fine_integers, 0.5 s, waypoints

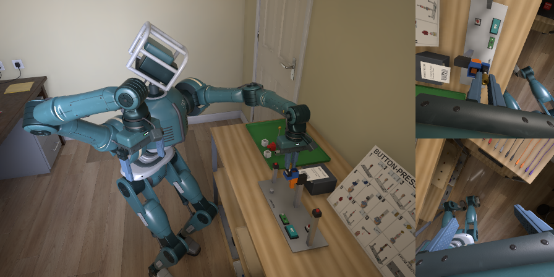R 328 -351 436, 0 0 -100, 0 -100 0, 110. L 597 82 249, 1 -1 -100, -70 -72 1, 13. Base. Camera 824 -741 916, -49 67 -56, 82 57 -4
32837,-35093,43646,31410,-14,-2,11000,59729,8154,24902,28989,-11809,185,1258,0,0,0

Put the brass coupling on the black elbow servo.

32821,-35091,43652,31410,-12,0,11000,59830,8074,24531,28963,-11873,289,0,6,-2,0
